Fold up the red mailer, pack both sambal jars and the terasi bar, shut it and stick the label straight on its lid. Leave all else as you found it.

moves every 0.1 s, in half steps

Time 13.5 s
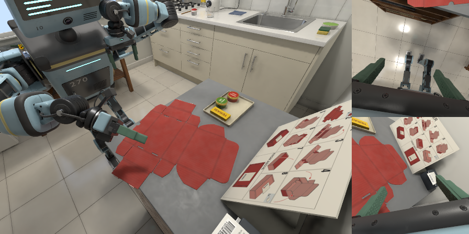C544 R474592320586547482524430432110e350573331 L436585431500600499427499432110e489547485

R484560503573544523500
R480552504564544523500
R479544505558542522500
R477536509552540521500e516496509
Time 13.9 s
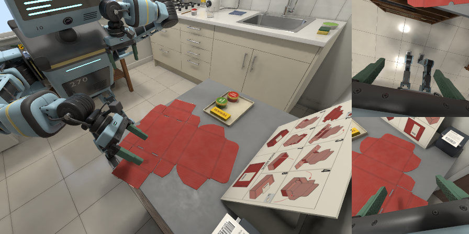C544 R470604321570570486504476403110e355575333 L436585431500600499427499432110e489547485

R478532513547538520500e516494509
R479528515541536520500
R479526517537532519500
R482522518533528517500
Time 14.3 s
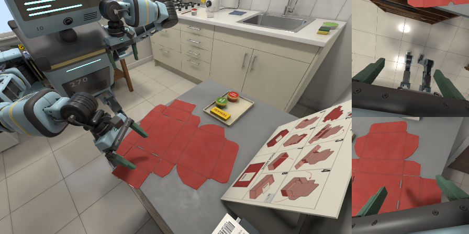C544 R465611324556583493478507403110e359574335 L436585431500600499427499432110e489548485

R483516516528524516500
R483512516526522515500
R485512516521518514500
R488508513517514511500
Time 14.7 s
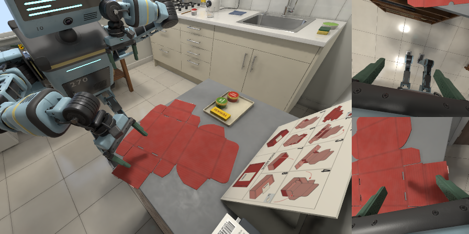C544 R462614328546589501460522411110e361575336 L436585431500600499427499432110e489548485

R492506510512510508500
R493504508507508505500
R497502503503504503500
hold
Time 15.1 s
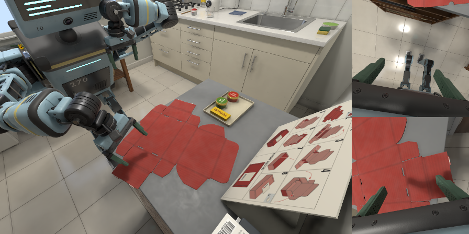C544 R460615329542591504454525415110e362575337 L436585431500600499427499432110e489548485

hold
R500500500500500500460 L505502495500500498465
R500500500500500500460 L528516467497494495500
R500500500500500500460 L550532438492490490500
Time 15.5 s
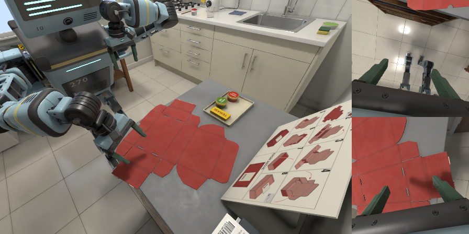C544 R460614329542591504454525415089e362575337 L438587428502600498428500431089e489548484

R502500500500500500460 L561538425489488488500
R500500500500500500460 L565538422489488486500e503518477
R500500500500500500460 L565538422491488486500e500514473
R500500498500500500460 L563538423491488486500e499516469
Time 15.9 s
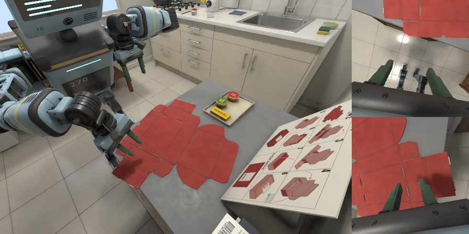C544 R460614329542591504454525415031e362575337 L452595411511599491434501425075e490553478

R500500500500500500469 L563540423489488486500e499520467
L565538422489488486500e497516468
L563538423489490486500
L563538423488490484500
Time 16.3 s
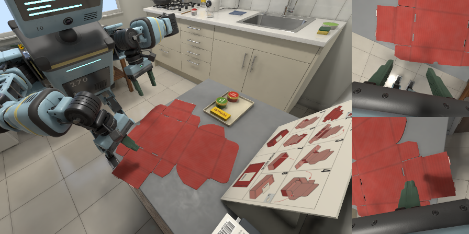C544 R460614329542591504454525415000e362575337 L466603394522597486441501419075e489557471

L563538423488488484500
L563538423489488486500
L563538423489488486500e487518458
L560536429489490486500
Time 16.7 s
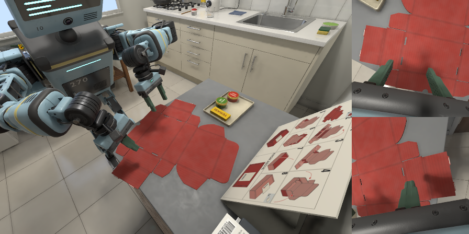C544 R461614329542591504454525415000e362575337 L479612378533592481449501414075e487562461

L537520455492494492500
hold
hold
L500498500
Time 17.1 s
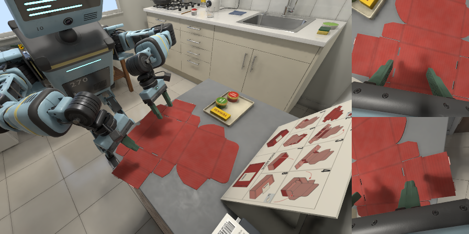C544 R460614329542591504454525415000e362575337 L484614372537591479451500413075e486563458

R502506498 L503504497
R515532493502500500500 L512532487
R528558490 L520562477500502500500
R531568491 L521572475
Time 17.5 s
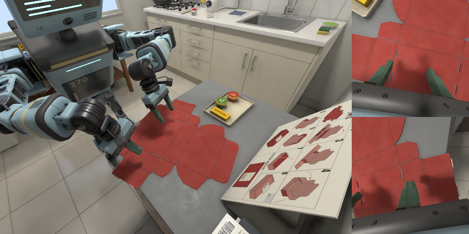C544 R464621328542591505454526415000e365578339 L486621369537591479451500413075e485568456

R525560492 L518562480e495526485
R513546495500500500500 L508546488
R500532500 L502534498498502498500
R481520516500506500500 L488522513500506500500
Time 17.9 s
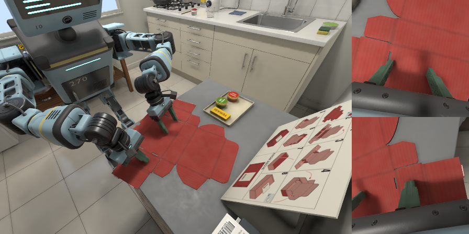C544 R467630327542590505454527415000e369583341 L488631366537590478450499413075e485572454

R463512535500510500500 L477510526500510500500
R451512546500512502500 L468510532502514500500
R448512550503514503500e448494468 L467510534502514502500
R450512550503514503500e453490473 L468510534502514502500e510500526
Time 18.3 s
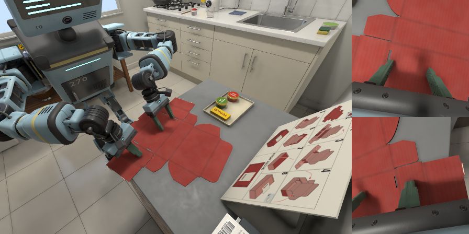C544 R458630335544590500446526420000e357582334 L483631372536590474442499418075e488573459

R449514548503512503500 L468510534502514502500e509492523
R449512548503512503500 L466510532502514502500
R448514550503514503500 L467510534502514502500
R448512550503514503500 L467510534504514501500
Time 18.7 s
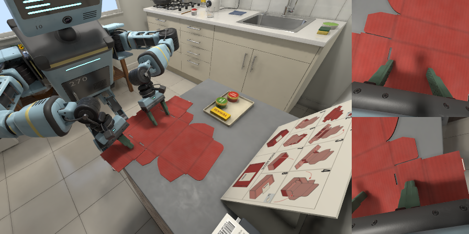C544 R448631344543590496439526426000e349580331 L476631379533590470434499425075e490571465

R449512548503512503500 L468510534504514501500
R449510548503512503500 L467510534502514502500
R451510546503514503500 L468510534502514502500
R466512532 L480510521
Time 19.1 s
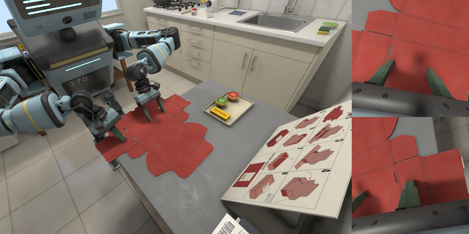C544 R438630354543590492432526432000e343580329 L470631385530590467427499432075e492571470

R487512513 L492510510
hold
R497510503502500502500
hold
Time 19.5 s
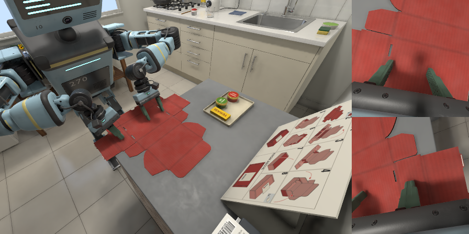C544 R436631355542590492431527433000e342580329 L469631386529590467426499432075e492571470

hold
R493466495504500501540 L497492505
R490428484507500496540 L493474506
R497418470513502485540 L486466509502500502500
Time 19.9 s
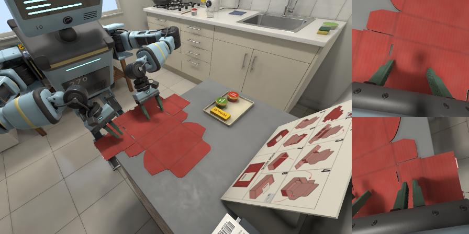C544 R435623353544590494431529434017e340577328 L469629387529590468426499432075e492570471

R504438462520502477526 L473474516505500503500
R511460457523502472500e449510491 L467486519505500503500
R513474458523502472500 L464496520503500503500
R514480460523502472500 L462502523503500503500
